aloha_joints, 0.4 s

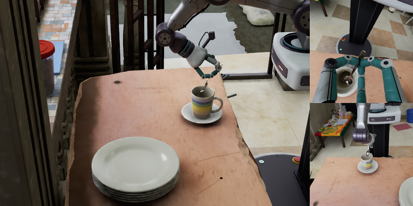R joints 6 68 74 91 -77, 324 -28 204, -80 9 -59, 24 95 -19, 3, tips 0 -13 111, 4 3 110, -6 4 109. Torso joints 541. Camera 631 1501 1056, -5 -84 -54, -100 6 0
[0.107, 1.193, 1.298, 1.586, -1.340, 0.03, 0.000, -0.013, 0.111, 0.004, 0.003, 0.110, -0.006, 0.004, 0.109, 0.541]

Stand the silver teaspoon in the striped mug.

[0.186, 1.286, 1.147, 1.756, -1.555, 0.00, 0.000, -0.009, 0.109, 0.001, 0.001, 0.107, -0.005, 0.003, 0.108, 0.541]
